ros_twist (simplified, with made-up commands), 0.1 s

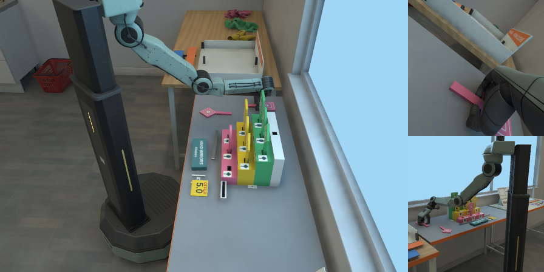R 702 -230 -3, 3 3 -100, 70 71 4, 10, tips 22 35 128, 24 75 130, 8 52 89, -13 48 80. Base. Camera -528 -1167 994, 51 59 -63, 75 -66 -1

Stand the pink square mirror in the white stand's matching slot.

twist: {linear: {x: 0.000, y: 0.000, z: 0.000}, angular: {x: 0.00, y: 0.00, z: 0.00}}
gripper: {position: 0.006}
thumb: {thumb_x: 0.000, thumb_y: 0.000, thumb_z: 0.000}
index: {index_x: 0.000, index_y: 0.000, index_z: 0.000}
middle: {middle_x: 0.000, middle_y: 0.000, middle_z: 0.000}
ring: {ring_x: 0.000, ring_y: 0.000, ring_z: 0.000}
cmd_vel: {linear: {x: 0.000, y: 0.000}, angular: {z: 0.00}}
